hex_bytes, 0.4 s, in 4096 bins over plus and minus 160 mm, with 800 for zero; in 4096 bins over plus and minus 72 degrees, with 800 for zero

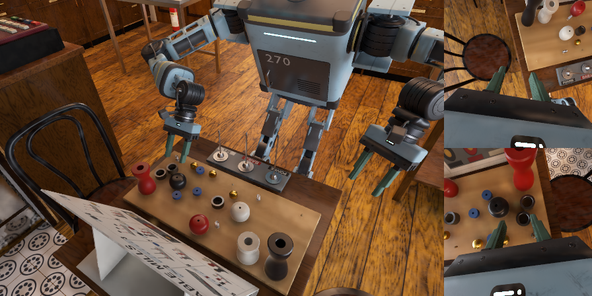R -181 601 643, -29 82 -49, -86 0 52, 51. L 302 483 407, -40 88 -26, -53 1 85, 50. Base. Camera 1430, -3 66 75, 100 5 0

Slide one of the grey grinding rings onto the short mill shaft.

8038798CE7ED7F581A8288008008008008008008B9800800800
